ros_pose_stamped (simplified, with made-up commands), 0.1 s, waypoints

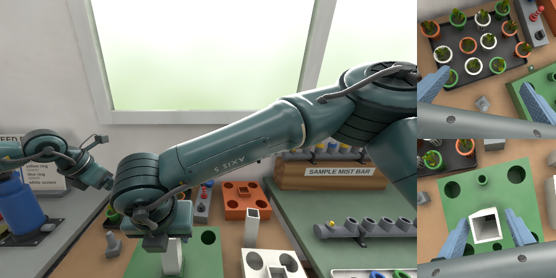R 349 83 191, 35 0 -94, 1 -100 0, 58. L 500 284 206, 43 -30 -85, -56 -83 0, 110. Base. Head 0 20. Camera 122 0 502, 94 0 -34, 0 -100 0
right_pose: {position: {x: 0.3489, y: 0.0835, z: 0.1911}, orientation: {x: -0.984, y: -0.005, z: -0.177, w: 0.001}}
right_gripper: {position: 0.0583}
left_pose: {position: {x: 0.4995, y: 0.2843, z: 0.2056}, orientation: {x: 0.919, y: -0.283, z: 0.261, w: 0.082}}
left_gripper: {position: 0.1100}
base: {forward: 0.0000, left: 0.0000, turn_left: 0.000}
head: {pan: -0.002, tilt: 0.350}

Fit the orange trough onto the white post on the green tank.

right_pose: {position: {x: 0.3504, y: 0.0835, z: 0.2026}, orientation: {x: -0.985, y: -0.002, z: -0.174, w: 0.000}}
left_pose: {position: {x: 0.4994, y: 0.2834, z: 0.2048}, orientation: {x: 0.920, y: -0.281, z: 0.260, w: 0.087}}
base: {forward: -0.0002, left: 0.0001, turn_left: 0.000}
head: {pan: -0.001, tilt: 0.369}
